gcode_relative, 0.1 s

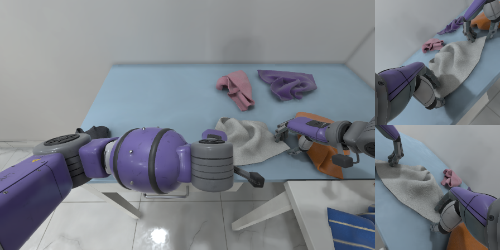R 432 -305 836, 5 2 -100, 91 41 5, 32, tips 15 23 124, 21 70 125, 4 70 125, -13 70 121. L 392 -79 838, 5 -1 -100, -97 22 -5, 32, tips 15 -23 124, 21 -70 125, 4 -71 125, -13 -71 121. Base. Head 0 52. Camera 174 0 1263, 62 0 -78, 0 -100 0

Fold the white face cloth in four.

T1 G91 G1 X0.0 Y0.0 Z-0.4 A0.0 B0.0 C0.0 S26.4
T1 M100 (thumb) -0.1 3.0 0.0
T1 M100 (index) 0.0 -2.5 0.0
T1 M100 (middle) 0.0 -2.6 -0.1
T1 M100 (ring) 0.0 -2.5 0.0
T2 G91 G1 X0.0 Y0.0 Z0.0 A0.0 B0.0 C0.0 S27.4
T2 M100 (thumb) -0.1 -2.6 0.0
T2 M100 (index) 0.0 2.5 0.0
T2 M100 (middle) 0.0 2.5 0.0
T2 M100 (ring) 0.0 2.5 0.0
